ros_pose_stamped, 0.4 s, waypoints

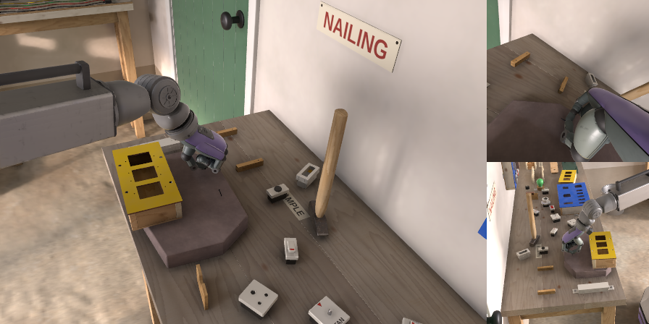R 741 217 52, -12 7 -99, 98 -16 -13, 0, tips 17 43 103, 20 52 102, 7 32 70, -8 29 64, -17 31 57. Base. Camera 502 -407 601, 37 69 -62, 89 -45 3
pose: {position: {x: 0.7412, y: 0.2168, z: 0.0522}, orientation: {x: -0.762, y: -0.645, z: 0.022, w: 0.063}}
gripper: {position: 0.0000}
thumb: {thumb_x: 0.0174, thumb_y: 0.0430, thumb_z: 0.1027}
index: {index_x: 0.0201, index_y: 0.0520, index_z: 0.1025}
middle: {middle_x: 0.0069, middle_y: 0.0324, middle_z: 0.0702}
ring: {ring_x: -0.0076, ring_y: 0.0290, ring_z: 0.0641}
little: {little_x: -0.0169, little_y: 0.0311, little_z: 0.0570}
base: {forward: 0.0000, left: 0.0000, turn_left: 0.000}

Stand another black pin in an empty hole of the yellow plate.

pose: {position: {x: 0.7398, y: 0.2228, z: 0.1087}, orientation: {x: -0.741, y: -0.669, z: 0.056, w: 0.005}}
gripper: {position: 0.0002}
thumb: {thumb_x: 0.0204, thumb_y: 0.0578, thumb_z: 0.0922}
index: {index_x: 0.0229, index_y: 0.0378, index_z: 0.0909}
middle: {middle_x: 0.0069, middle_y: 0.0324, middle_z: 0.0701}
ring: {ring_x: -0.0077, ring_y: 0.0288, ring_z: 0.0629}
little: {little_x: -0.0161, little_y: 0.0312, little_z: 0.0586}
base: {forward: 0.0003, left: -0.0008, turn_left: 0.000}
